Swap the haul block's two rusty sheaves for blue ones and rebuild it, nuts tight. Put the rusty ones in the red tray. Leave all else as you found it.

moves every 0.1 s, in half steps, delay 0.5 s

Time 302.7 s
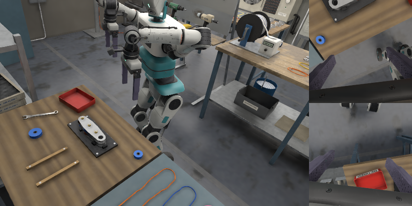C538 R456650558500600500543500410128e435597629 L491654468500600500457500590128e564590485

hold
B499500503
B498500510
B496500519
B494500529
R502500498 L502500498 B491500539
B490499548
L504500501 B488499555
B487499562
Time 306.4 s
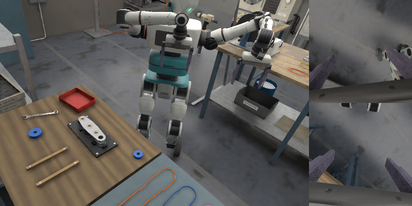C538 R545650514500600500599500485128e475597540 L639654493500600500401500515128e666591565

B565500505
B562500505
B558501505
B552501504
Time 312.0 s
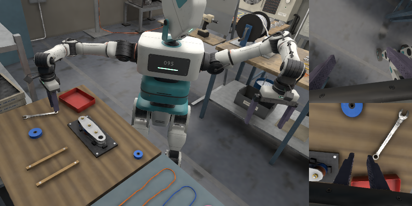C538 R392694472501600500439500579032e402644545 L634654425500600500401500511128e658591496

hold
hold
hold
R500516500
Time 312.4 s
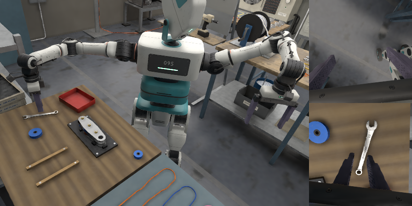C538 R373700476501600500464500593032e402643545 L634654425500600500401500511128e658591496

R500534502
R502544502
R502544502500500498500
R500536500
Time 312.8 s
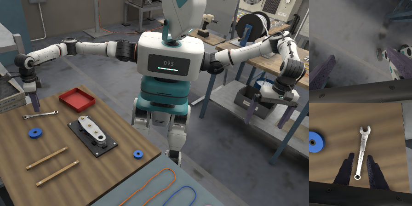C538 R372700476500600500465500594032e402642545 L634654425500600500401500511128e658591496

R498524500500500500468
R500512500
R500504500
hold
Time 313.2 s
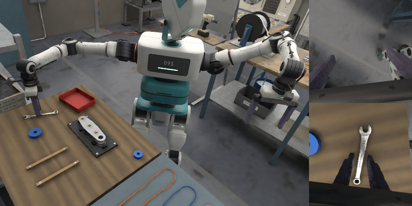C538 R373709477501600500465500594032e402643545 L634654425500600500401500511128e658591496

hold
hold
hold
R500494500
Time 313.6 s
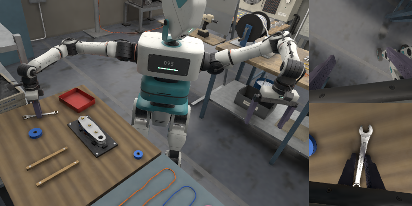C538 R373712476500600500465500594013e402642545 L634654425500600500401500511128e658591496

R504484501
R521466498
R544454493500496502500
R570452490
R590454489500496498500
R599456486500496498500
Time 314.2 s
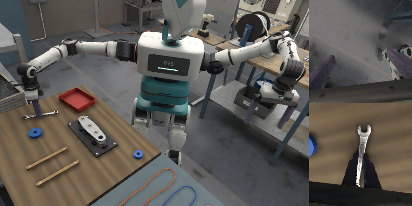C538 R373710477500600500465500594013e402643546 L634654425500600500401500511128e658591496

R599458484500496498500
R602466483500496498500e495492483
R606476484500496498500e495490476
R608486484500496498500e493478468
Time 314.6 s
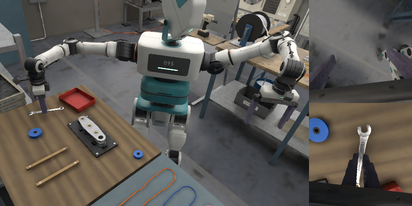C538 R387700474499600500463500593013e403643547 L634654425500600500401500511128e658591496

R608494484501494496500e494472462
R610498484
R610496482500496498500
R610496484500496498500
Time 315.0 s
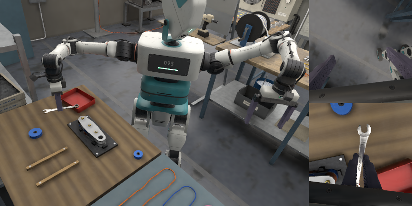C538 R409693471499600499460500592013e402641544 L634654425500600500401500511128e658590496

R610496482500496498500
R610496482500496498500e510444416
R606500484501496496500e521440412
R584512487499496496500
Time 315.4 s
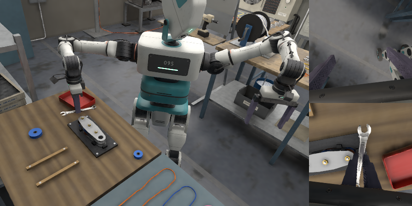C538 R432691467499600500457499590013e400634534 L634654425500600500401500511128e658590496

R557526492498496498500
R528530496
R509524498
R500516498
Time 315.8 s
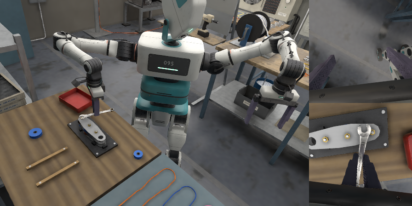C538 R456691464499600501454499589013e402621516 L634654425500600500401500511128e658590496

R498508500
R500504500
hold
hold
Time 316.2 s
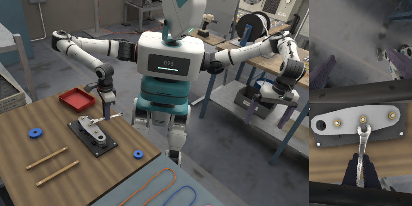C538 R463697463500600500453500588013e405619508 L634654425500600500401500511128e658590496

hold
R493498492
R486498487
R483500486
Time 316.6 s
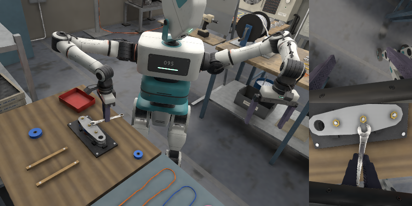C538 R463698463500600500453500588013e404620508 L634654425500600500401500511128e658590496

R483500484
hold
hold
hold
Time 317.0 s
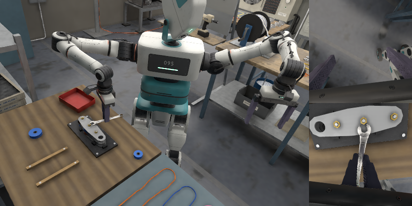C538 R461698461500600500453500588013e404620509 L634654425500600500401500511128e658591496

hold
R494500507500484500500
R488500516500468500500
R486498517500462500500
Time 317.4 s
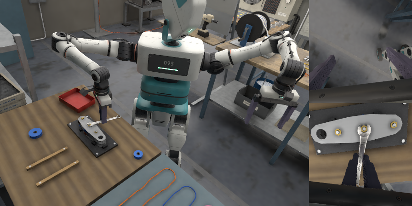C538 R460698459500600500453500588013e404620509 L634654425500600500401500511128e658591496

R481500521502458502500
R479500520502456502500
R477500520502454502500
R476500517502456502500
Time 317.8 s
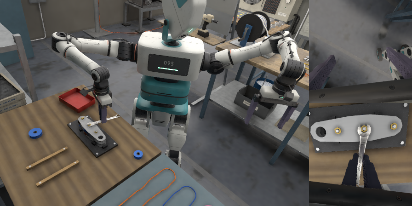C538 R459698461501600499442501581013e403622511 L635654425500600500401500511128e658591496

R476500515502458502500
R475500511502458502500
R478500510502462502500
R489500506502480500500
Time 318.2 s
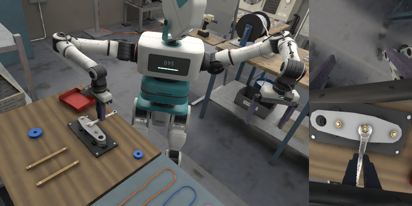C538 R455698464501600499421501561013e402625517 L634654425500600500401500511128e658590496

R498500502500494500500
R500500500
hold
hold
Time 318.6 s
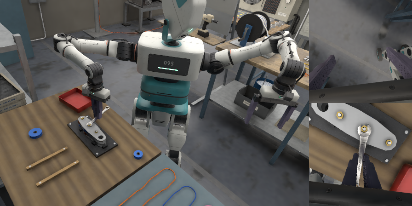C538 R450698467500600500407500538013e401628523 L634654425500600500401500511128e658591496

R501500506
R501500513
R502498519
R502498521
R501494515
R499488506502498500500
